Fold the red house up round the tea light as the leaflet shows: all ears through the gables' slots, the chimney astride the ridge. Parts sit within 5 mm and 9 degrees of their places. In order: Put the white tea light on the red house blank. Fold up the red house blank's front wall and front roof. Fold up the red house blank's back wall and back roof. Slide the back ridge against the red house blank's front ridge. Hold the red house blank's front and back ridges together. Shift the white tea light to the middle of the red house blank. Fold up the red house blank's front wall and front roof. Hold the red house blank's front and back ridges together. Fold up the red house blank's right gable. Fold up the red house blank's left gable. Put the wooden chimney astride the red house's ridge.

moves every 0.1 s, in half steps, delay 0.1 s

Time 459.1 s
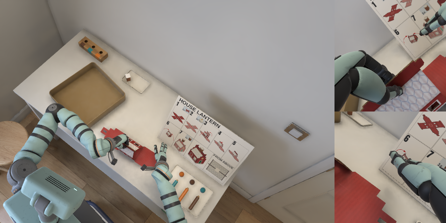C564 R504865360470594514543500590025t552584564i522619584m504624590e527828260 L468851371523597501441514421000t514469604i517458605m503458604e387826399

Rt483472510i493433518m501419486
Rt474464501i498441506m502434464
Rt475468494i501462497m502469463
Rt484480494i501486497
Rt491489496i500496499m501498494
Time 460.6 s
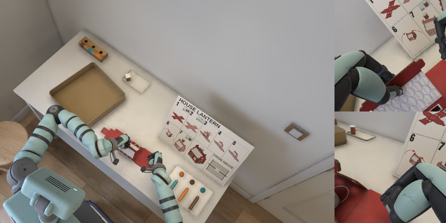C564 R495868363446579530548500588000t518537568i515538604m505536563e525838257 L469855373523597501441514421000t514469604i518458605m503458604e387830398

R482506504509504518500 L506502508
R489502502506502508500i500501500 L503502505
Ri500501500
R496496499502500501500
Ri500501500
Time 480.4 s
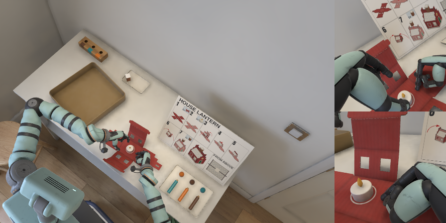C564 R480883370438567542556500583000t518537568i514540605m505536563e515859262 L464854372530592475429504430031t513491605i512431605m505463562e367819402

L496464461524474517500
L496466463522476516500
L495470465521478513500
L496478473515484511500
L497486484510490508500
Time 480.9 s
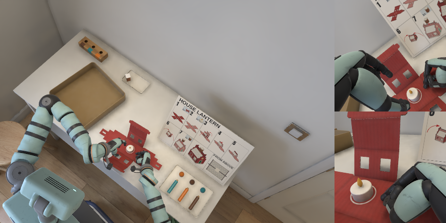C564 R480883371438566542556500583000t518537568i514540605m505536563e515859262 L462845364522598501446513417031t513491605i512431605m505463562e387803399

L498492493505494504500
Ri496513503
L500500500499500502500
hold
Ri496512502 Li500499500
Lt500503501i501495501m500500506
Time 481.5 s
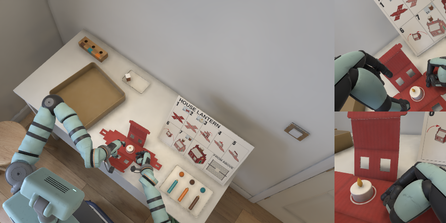C564 R480883370438566542556500583000t518537568i514541605m505536563e515859262 L462844362519598505449514415031t513491605i512431605m505463562e392798396

Lt500510501i502489501m499493524
Lt500516500i504486500m498471539
Lt500516498i504488499m499450535
Li503491498m499455519
Lm500473503
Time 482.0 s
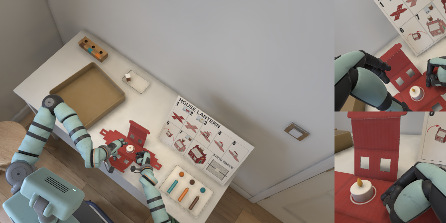C564 R480883371438566542556500583000t518537568i514540605m505536563e515859262 L462844362519598505449514415073t513507604i517415605m503428605e392798396

Lm500489499
Lm500496499
L497502497
L491516484
L482532473
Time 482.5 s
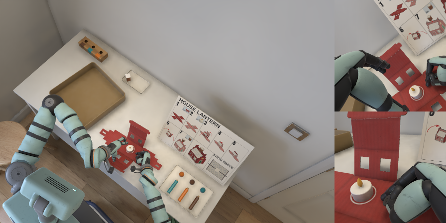C564 R480883371438566542556500583000t518537568i514540605m505536563e515859262 L462845362519598505449514415081t513510603i517411604m503410605e392798396

L476550464
L480562466
L491558484
L501544503
L506520513500500500500
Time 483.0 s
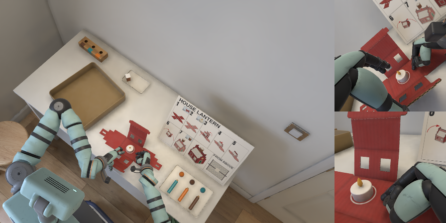C564 R480883371438566542556500583000t518537568i514540605m505536563e515859262 L458860355519598505449514415081t513510603i517411604m503410605e399803394

L511498523503500499500e487518506
L521476537508500496500e480508510
L530464548511500493500
L535460558511500491500
L538460563511500491500
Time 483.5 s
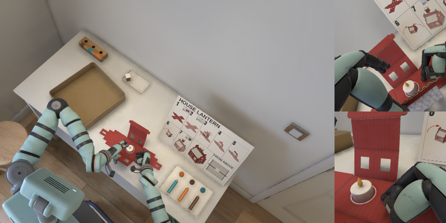C564 R480883371438566542556500583000t518537568i514540605m505536563e515859262 L463856364522597510449521416081t513511603i517411604m503410605e395806396

L542468569513500492500
L543480572511500493500
L545494574
L540506568498500499500
L533514553492500504500
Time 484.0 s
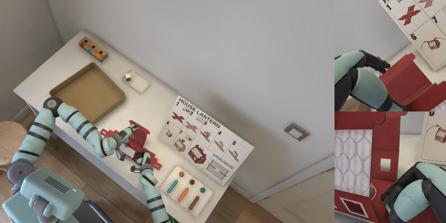C564 R480883371438566542556500583000t518537568i514540605m505536563e515859262 L475851384526595517451529418081t513511603i517411604m503410605e390809398

L522518535485500508500
L513516519477502511500
L506512508472502514500
L501508503475500511500
L500504500483500507500
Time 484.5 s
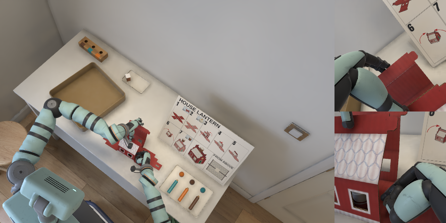C564 R480883371438567542556500583000t518537568i514540605m505536563e515859262 L479855391517599499448508415081t513511603i517411604m503410605e389811399

L500502500492500504500
L500500500497500501500
hold
hold
Ri496513502 L497498495t500496501i500504501m500504500
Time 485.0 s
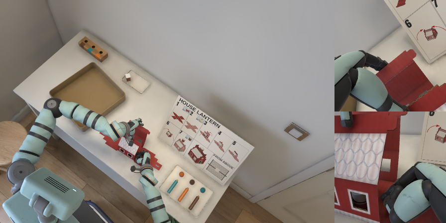C564 R480883371438566542556500583000t518537568i514540605m505536563e515859262 L479856391514599493448502415081t513511603i517411604m503410605e389811399

Ri496513502 L493498489501500498500t500491501i500509501m500510500
Ri496513502 L487498481503500497500t500487501i500512501m500512500
L483500475503500497500t500486500i500512500m500512500
Ri496514502 L482498473t500488500i500511500m500512500e496490501
Ri496514502 L482498471501500498500t500487500i500511500m500512500
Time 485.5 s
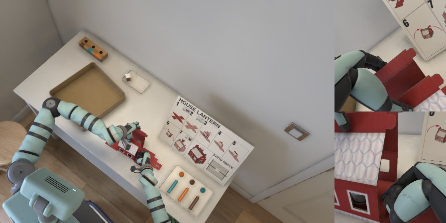C564 R480883371438566542556500583000t518537568i514540605m505536563e515859262 L476856386517598495448504415059t513496604i517426606m503424605e388811399

Ri496514502 L484496473t500492500i500511500m500512500
Ri496514502 L486496478t500495500i500504500m500505500
Ri496514502 L486496478500500500500t500496500i500504500m500504500
Ri496515502 L486496478
Ri496515502 L489498482t500496500
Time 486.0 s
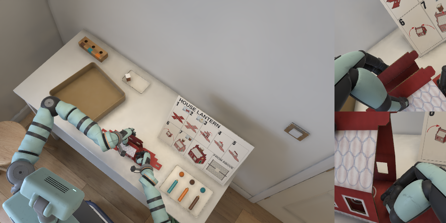C564 R480883370438566542556500583000t518537568i514541605m505536563e515859262 L472855379518598496448506415037t513486604i517436606m503436605e387808399

Ri496515502 L492498487i500504500m500502500
Ri496515502 L496498492t500495499i500505499m500502499
Ri496515502 L499498497t500495499m500502499
Ri496515502 Lt500497500i500502500m500501500
Ri496515502 L500498500t500499500i500499500
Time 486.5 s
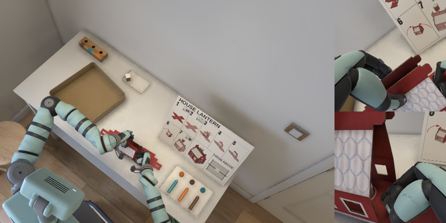C564 R480883370438566542556500583000t518537568i514541605m505536563e515859262 L470855376518598495448505415028t513481604i517441605m503439604e387807399

Ri496515502 Lt500501500
Ri496515502
Ri496515502 Li500499500m500499500
Ri496515502
Ri496515502 Lt500501500
Ri496515502
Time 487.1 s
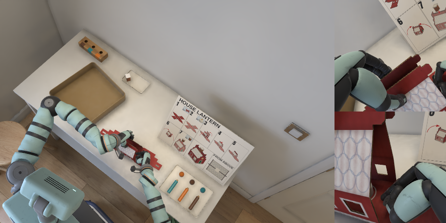C564 R480883370438566542556500583000t518537568i514541605m505536563e515859262 L470855376518598495448505415030t513482604i517440605m503439605e388807399

Ri496515502
Ri496515502 L499498497i500499500
Ri496515502 L497498495
Ri496515502
Ri496515502 Lt500499500i500501500
Ri496515502 Lt500498500i500502500m500501500
Ri496515502
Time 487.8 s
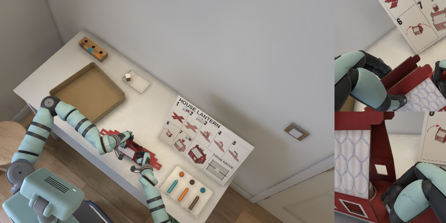C564 R480883370438566542556500583000t518537568i514541605m505536563e515859262 L470855376518598495448505415031t513482604i517439605m503438605e388807399

Ri496515502 Lt500496500i500506500m500504500
Ri496515502 Lt501488498i500511498m500506499
Ri496515502 Lt502479494i500516496m500509498
Ri496515502 Lt502475491i500517494m500510497
Ri496515502 Lt502481492i500513495m500509497
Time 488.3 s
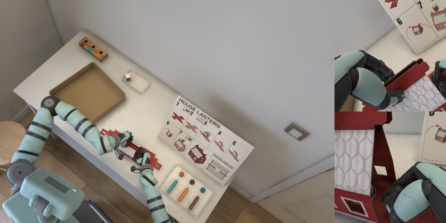C564 R480883370438566542556500583000t518537568i514541605m505536563e515859262 L470855376518598495448505415012t514471602i517450604m503445604e388807399

Ri496515502 Lt501487495i499513495
Ri496515502 Li499515494m500505499
Ri496515502 Lt501488495i499515494m501505499
Ri496515502 Lt501487494i499516493m501506499
Ri496515502 Lt501485493i497516493
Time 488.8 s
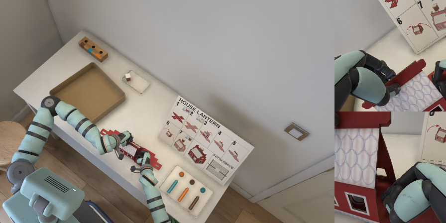C564 R480883370438566542556500583000t518537568i514541605m505536563e515859261 L470855376518598495448505415000t514464601i520453604m503452603e388807399

Ri496515502 Lt501484493m500506498
Ri496515502 L499500502i501516493
Ri496515502 L499504504503500499500
Ri496515502 L501506504503500497500t502483492i500517492m500507497
Ri496514502 L503510503503500497500
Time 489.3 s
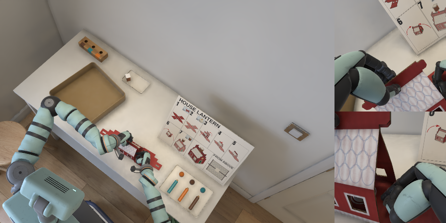C564 R480883370438567542556500583000t518537568i514541605m505536563e515859261 L470855376518598496448506415000t514465602i521454604m504454603e388807399

Ri496514502 L505512504503500499500
R502510501i496514502 L504512506503500499500
R504504501498498499500i496514502 L503510505
R506494500498496499500i496514502
R519476494498494499500
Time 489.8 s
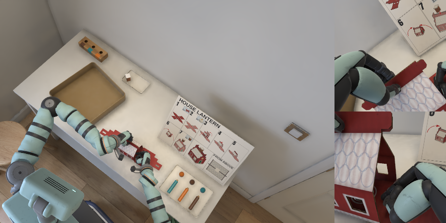C564 R480883370438567541555500583000t518537568i514542605m505536563e515858262 L471856377520598499448509415000t514465602i517454604m503454603e388809399

R530456485498494499500i497511501
R543448472497496497500i500495499
R553448463496498492500i501492498
R549456466492498485500i501492498
R541466474486500478500i501494498
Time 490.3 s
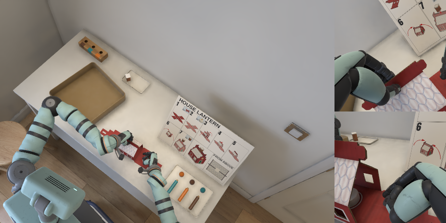C564 R491874365439569537552500585000t518537568i513547606m505536563e523847256 L471857377520598498448509415000t514465602i517454604m503454604e388809399

R532472479482500473500
R527476482479498468500i501496499
R524478485479498468500
R524480485481500470500
R519484487484500478500i500501500
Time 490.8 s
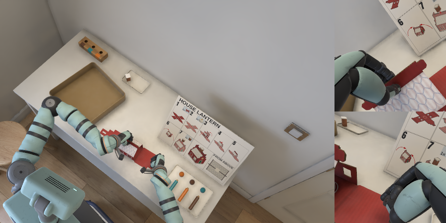C564 R501867359459588525551500586000t518537568i515540604m505536563e527833256 L471856377520598499448509415000t514465602i517454604m503454604e388809399

R511488493490500486500
R503492497494500492500i499501500
R501496498
hold
hold
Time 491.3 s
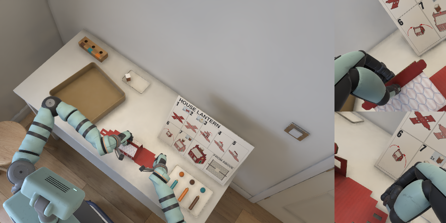C564 R505865357471594517552501586000t518537568i514540604m505536563e528827258 L471856377520598499448509415000t514465602i517454604m503454604e388809399

hold
Rt499500505i499506502
Rt498494522i498521504 Lt502484493i499517492m501507497
Rt496475535i498535502
Rt496459530i499535499
R498498499t497458514i500529496
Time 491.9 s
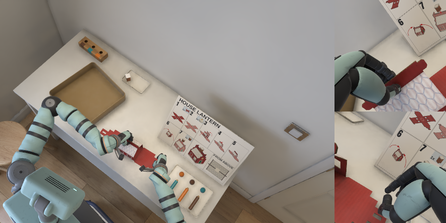C564 R504865357471594517552501586013t515525597i512566608m505536563e528827258 L471856377520598499449509415000t514465602i519455605m504454604e388809399

Rt499476502i501517496
Rt500488498
Rt500495499
hold
hold
R501504498497500495500t500502501i500497501
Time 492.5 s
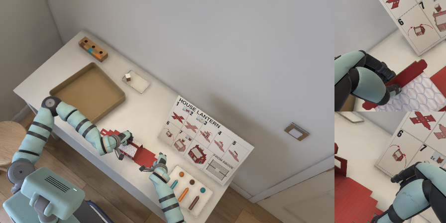C564 R504865357471594517552501586058t513490603i513586605m505536563e528827258 L471856377520598499449509415000t515465602i519455605m504454604e387809399

R503514497496500488500t500508501i500492496
R505524497489500482500t500510498i500488491
R508532496485500476500t500511494i500490488
R508540496486500474500i500494490
R506544496487500475500i499497494
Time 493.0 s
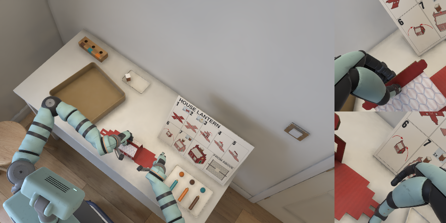C564 R507872356486599509551500586038t513503602i513571596m505536563e527828261 L471856377520598499449509415000t515465602i519455605m504454604e388809399

R503546497491500478500t497498492
R501544498495500484500t499497490e492518516
R498534499497500490500t498499489
R498522499t499502493
R499510497501500498500 Li498517491m500507496
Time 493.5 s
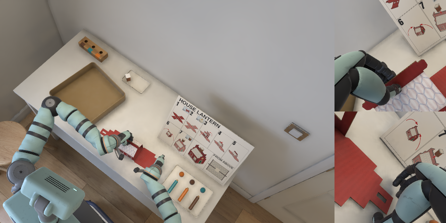C564 R508883356501600502551498586033t513507595i513569592m505536563e525832266 L471856377520598499449509415000t515465602i519455605m504454604e387809399

Rt500502501i500496499m500500499
Rt500499500i500499500
R498498499t500501498
Ri500502500
R498502499
R499508497
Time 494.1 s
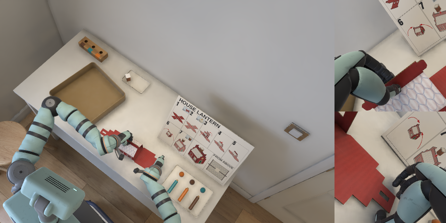C564 R508884355502600503551497586030t513509591i513568591m505536562e525833266 L471856377520598499448509415000t514465602i516455604m505454604e388809399

R499510497
R500508500
R500504500
hold
R500504500
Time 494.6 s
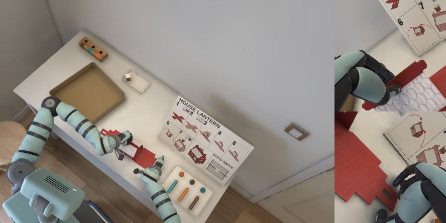C564 R508886355502600503551497586030t513510591i513569591m505536562e525835266 L471856377520598499448509415000t514465602i516455604m505454604e388809399

hold
Rt500502500i500497500
Rt502508500i501492500
Rt501508500i500496500
Rt500504500i500498500m500500499 Lt502484493m499508495
Rt500504499i500498499m500500497
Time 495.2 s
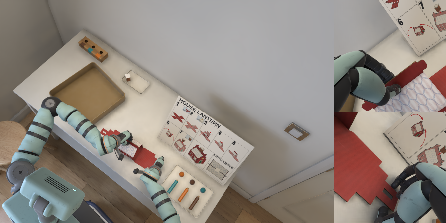C564 R508887355501600502551497586022t513515591i513564591m505536562e525835266 L471856377520598499448509415000t514465602i516455604m505454604e388809399

hold
Rt501503500m500500497
Rt501502500i500498500m500500497
Rt501502500i500498500
Rt501503500i501497500m500500497
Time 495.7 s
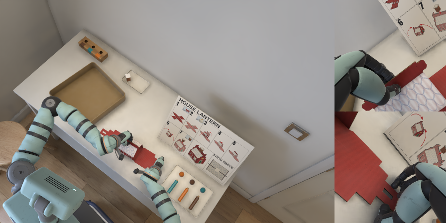C564 R508887355501600503551497586018t513518589i514561591m505536557e525835266 L471857377520598498448509415000t514465602i516455604m503455603e388809399

Ri500497500
Rt500503501m500501498
Ri500497500
Rt500503500
Rt501503500 Lt501485494i500518491m501507496
R500494500i501496499
R498486499499500497500
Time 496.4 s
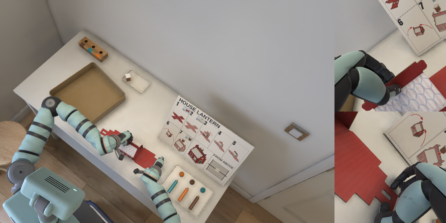C564 R508887355501600503551497586016t514520590i514560591m505537554e525835266 L471857377520598498448509415000t514466602i517455604m503455603e388809399

R496474501497502495500
R495464503497502495500
R490454505496500492500
R485446508494500492500
R485452508494500492500t500504499i500496499
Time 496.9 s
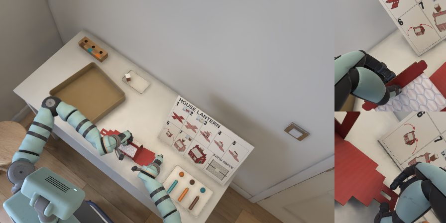C564 R507878356507600500552497586016t514520591i514560591m505537554e525831268 L471857377520598498449509415000t514466602i518455604m503455603e388809399

R485464508496500494500
R490478503
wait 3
Rt500502499i500498499
Rt500501500i500500501
Rt500499500i500501500
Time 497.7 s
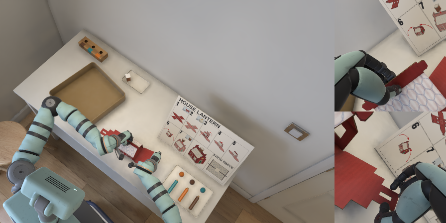C564 R504872357510599497551497586016t514520591i514559592m505537554e524826272 L471857377520598498448509415000t514466602i518455604m503455603e388809399

Rt500498500i500502500
Rt499495500i499504500m500500502
Rt499490501i499509500m500499504
Rt499488505i499514506m500499506
Rt500489505m500500505
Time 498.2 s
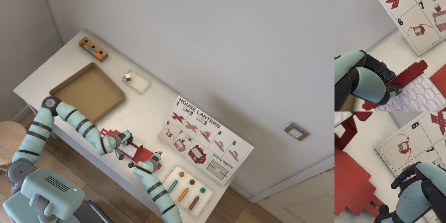C564 R505872357510599497552497586023t513515591i513564592m505537556e524826272 L471857377520598498448509415000t514466602i518455604m503455603e388809399

Ri500506504
Rt500496502m500500502
R501498498503500499500
R501500496509500499500
R503506492518498498500
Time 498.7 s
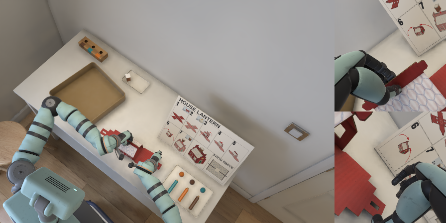C564 R505872357510599498552496586040t513504597i513575598m505536562e524826272 L471857377520598498448509415000t514466602i518455604m503455603e388809399

R506512489527498496500
R506516487532498494500
R504524489533498490500
R503528492530500487500e497544465
R503528497525500487500
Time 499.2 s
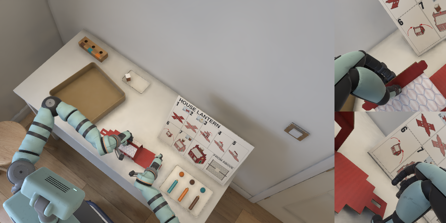C564 R506876356515596523549473583040t513503597i513575598m505536562e526835261 L471857377520598498448509415000t514466602i518455604m503455603e387809399

R506520506518500489500
R511510516511500493500
R514500526505498497500
R517492531504498501500
R513478525506496508500
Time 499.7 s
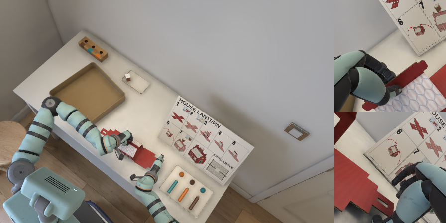C564 R509881359522591536546458578040t513503597i513575598m505536562e524841259 L471857377520598498449509415000t514466602i518455604m503455603e388809399

R503464516509492516500
R497456509514488522500e510472482
R492454506519484525500e510472476
R488456504519484530500
R485462506518484529500
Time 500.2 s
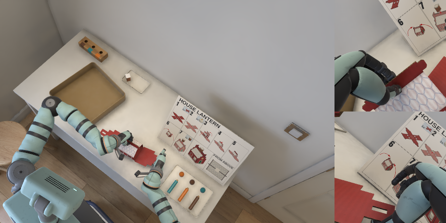C564 R510872364504588547546457578040t513503597i513575598m505536562e526836257 L471857377520598498449509415000t514466602i518455604m503455603e388809399

R484464509518484529500
R482464511518484529500
R472468514516484527500
R459474520514486522500t500501500
R451482526509492516500
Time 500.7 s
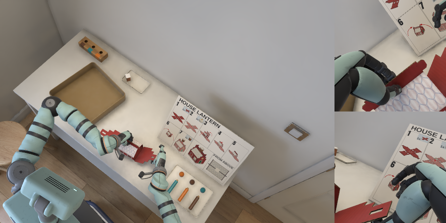C564 R504862368473577558546458578040t512503597i513575598m505536562e527834253 L471857377520598498449509415000t514466602i518455604m503455603e388809399

R448488529506496508500
R454492524t501500500
R467494516
R483496507
R493496502
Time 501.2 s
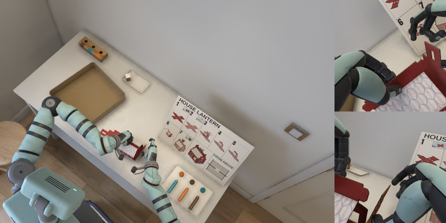C564 R492860374465572560546457578039t513504597i513575598m505536562e524840261 L471857377520598498449509415000t514466602i518455604m503455603e388809399

Rt501499500 Li498518490
R498498499
hold
Re501494503 L498502499507500498500
L498502499515500492500
